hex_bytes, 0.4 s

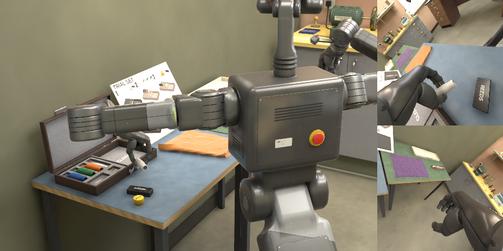R 504 580 1890, 0 100 1, -12 -1 99, 36, tips 15 21 125, 21 72 125, 4 73 125, -12 73 122, -27 75 109. L -185 787 1626, 0 100 0, -87 0 -49, 19, tips 15 -29 124, 23 -64 125, 7 -63 125, -10 -42 56, -22 -41 51. Base. Camera 862, -1 37 93, 100 2 0

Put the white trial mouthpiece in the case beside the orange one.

8098098018008008009F4800800800800800800800800800800800800800800800452A3480180780C4B1F5A800800800800800800800800800800800800800800800800800800
